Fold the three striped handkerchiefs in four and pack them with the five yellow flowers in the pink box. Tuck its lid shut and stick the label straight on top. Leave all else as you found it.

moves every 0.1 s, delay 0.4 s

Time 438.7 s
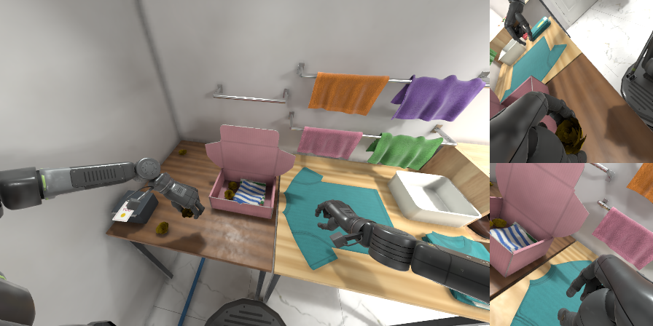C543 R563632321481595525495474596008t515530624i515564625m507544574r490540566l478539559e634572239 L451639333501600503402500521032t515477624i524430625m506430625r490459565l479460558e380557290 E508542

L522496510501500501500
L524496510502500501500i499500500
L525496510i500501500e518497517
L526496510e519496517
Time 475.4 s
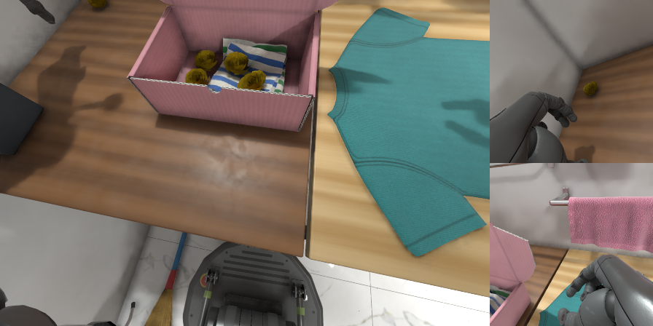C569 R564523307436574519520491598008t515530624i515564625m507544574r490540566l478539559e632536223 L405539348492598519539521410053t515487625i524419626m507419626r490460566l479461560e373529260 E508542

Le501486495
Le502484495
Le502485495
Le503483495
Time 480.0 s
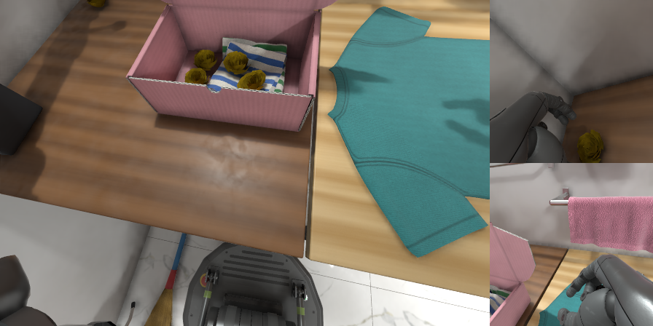C569 R564523307436574519520492598008t515530624i515564625m507544574r490540566l478539559e632536223 L396549395495599516531517406063t515492625i524414626m507414626r490460566l479461560e402520286 E508542

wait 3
L500501499499500499500
L501504499498500499500
L501508500496499499500
L500511501496499499500
L500512501495499499500
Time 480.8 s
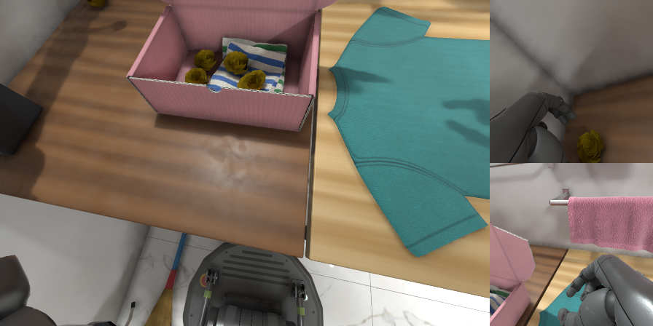C569 R564523307436574519520492598008t515530624i515564625m507544574r490540566l478539559e632536223 L396549395495599516531517406063t515492625i524414626m507414626r490460566l479461560e402520286 E508542

L500513500495500498500
L501512499496500498500
L500513498497500499500
L500510498498500500500
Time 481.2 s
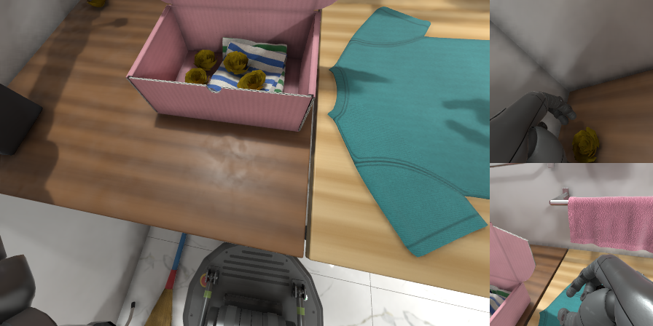C569 R564523307436574519520492598008t515530624i515564625m507544574r490540566l478539559e632536223 L396553396496599511532512406063t515492625i524414626m507414626r490460566l479461560e406521289 E508542

L501508497
hold
L500500497500500500500
hold
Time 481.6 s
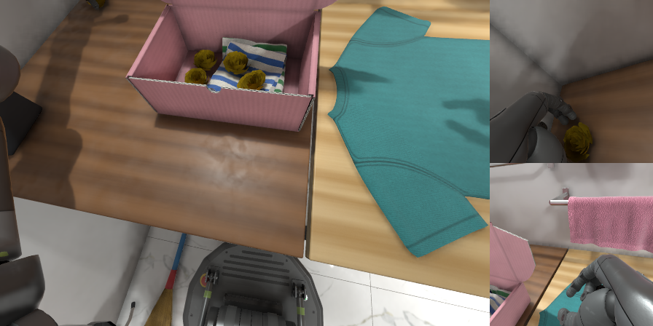C570 R564523307436574519520492598008t515530624i515564625m507544574r490540566l478539559e632536223 L396559396498600506532506406063t515492625i524414626m507414626r490460566l479461560e414524293 E508542

hold
hold
L500499497
hold
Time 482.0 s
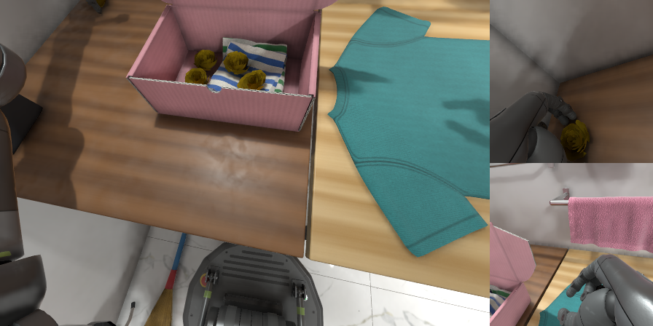C569 R564523307436574519520491598008t515530624i515564625m507544574r490540566l478539559e632536223 L396560396498600505532505405063t515492625i524414626m507414626r490460566l479461560e415525293 E508542

L500499496
hold
hold
hold
hold
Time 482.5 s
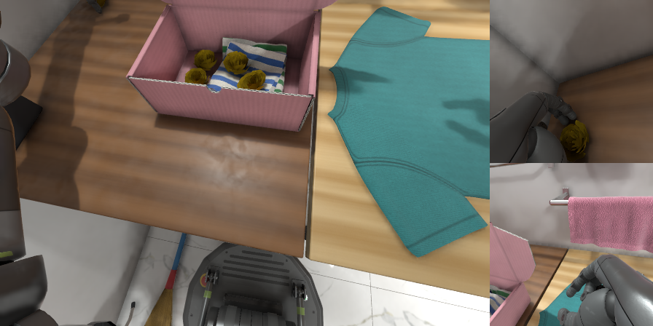C569 R564523307436574519520492598008t515530624i515564625m507544574r490540566l478539559e632536223 L396560396498600505532505405063t515492625i524414626m507414626r490460566l479461560e416525294 E508542

Lt500494500i500504500m500506500
L500499497t500489500i500510500m500511500
Lt500488500i500510500m500512500
Lt500496500i500505500m500506500
Lt500497500i500505500m500503500
Lt500500499i500503499
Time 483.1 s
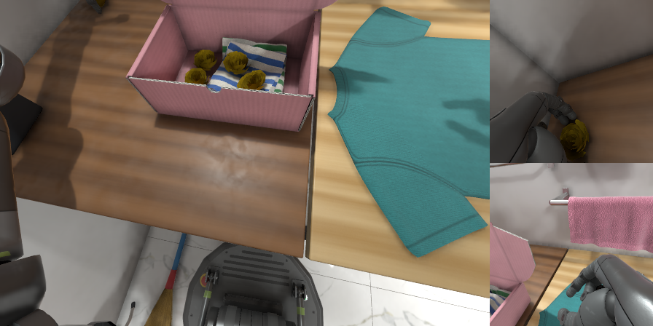C570 R564523307436574519520492598008t515530624i515564625m507544574r490540566l478539559e632536223 L396560396498600505532505405061t515491625i524415626m507415626r490460566l479461560e414525293 E508542

Lt501495499i500504499m500504499r500500498l500500498
Lt501496499m500503499r500500497
Lt500495500i500503500m500503499r500500497l501500497
Lt500496500i500504500m500502500r500500497
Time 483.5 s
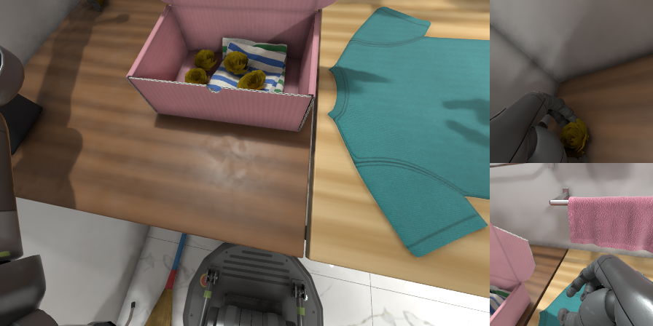C570 R564523307436574519520492598008t515530624i515564625m507544574r490540566l478539559e632536223 L396560396498600505532505405042t515482625i524424626m507426626r490460566l479461560e414525293 E508542

Lr500500497l501500498
Lt501496500m500502500l500500498
Lr500499498l500499498
L501498497t501498500l500499499
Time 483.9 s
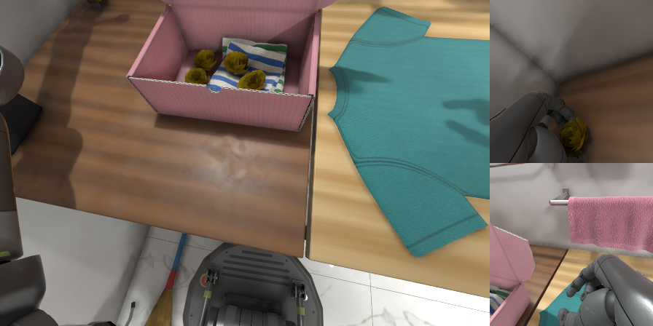C570 R564523307436574519520492598008t515530624i515564625m507544574r490540566l478539559e632536223 L396560396498600505532505405036t515479624i524427625m507429625r490460564l479461558e414525293 E508542

L501495496r500499500l500500501
L501491495t500499500i499502500m500500501r500500502
L501486492501500500500l500501502
L502482490502500500500r500500502
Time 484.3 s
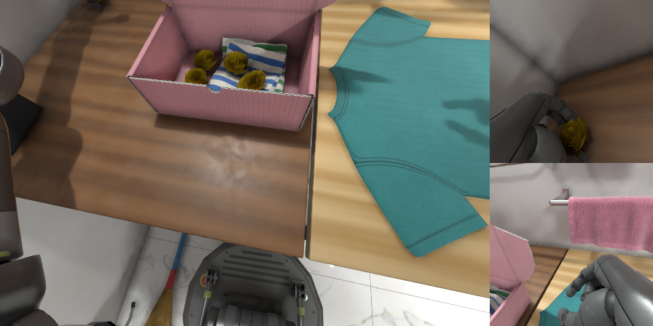C570 R564523307436574519520492598008t515530624i515564625m507544574r490540566l478539559e632536223 L396560396498600505532505405034t515479624i524428626m507431625r490460561l479460555e414525293 E508542

L503480487l500500502e479487487
L504480486502500500500m500500499r500500502
L504480485t500499499
L504480484501499500500t500499500
